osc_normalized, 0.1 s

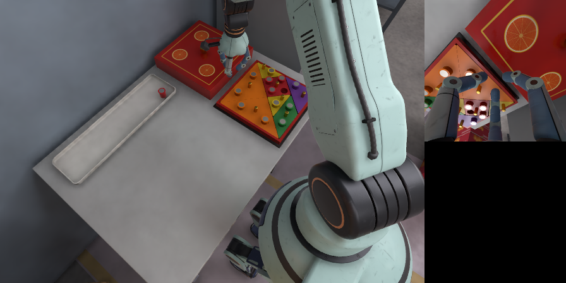R 422 -305 867, 0 -1 -100, 35 -94 1, 31, tips 0 -25 146, 20 12 146, -20 12 146. Base. Camera 84 231 1514, 30 -37 -88, -79 -61 -1

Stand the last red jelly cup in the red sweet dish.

[0.083, 0.099, 0.000, 0.005, 0.000, -0.108, 0.53, 0.000, 0.000, 0.000, 0.000, 0.000, 0.000, 0.000, 0.000, 0.000, 0.000, 0.000, 0.000]
